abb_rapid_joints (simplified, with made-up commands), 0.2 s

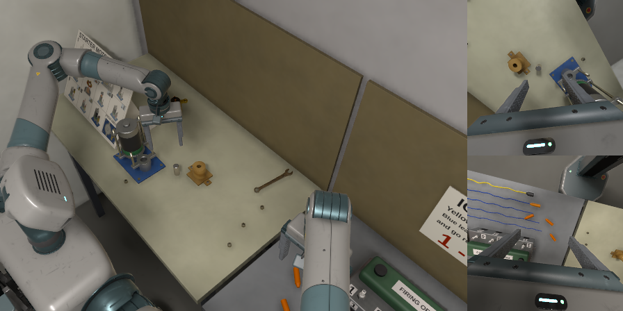R joints -7 122 26 114 -54 91 -146, 424 -429 317, 0 0 -100, 0 100 0, 128. L joints 114 46 -106 114 105 -85 120, 539 238 153, 0 1 -100, -82 57 1, 89. Torso joints 660. Base. Camera 11 -585 1202, 47 45 -76, 69 -72 1
T_ROB_R: MoveAbsJ [-6.5,122.1,25.8,114.4,-53.9,91.2,-145.9], v10, fine, tool0;
T_ROB_R: g_MoveTo 128.0;
T_ROB_L: MoveAbsJ [113.9,46.4,-106.4,114.3,105.3,-85.0,120.4], v10, fine, tool0;
T_ROB_L: g_MoveTo 89.4;
Set_torso [660.3];
Set_base [0.0,0.0,0.0];

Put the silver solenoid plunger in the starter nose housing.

T_ROB_L: MoveAbsJ [109.5,43.4,-108.8,114.5,100.5,-79.8,130.8], v300, fine, tool0;
Set_base [0.0,-0.1,0.0];
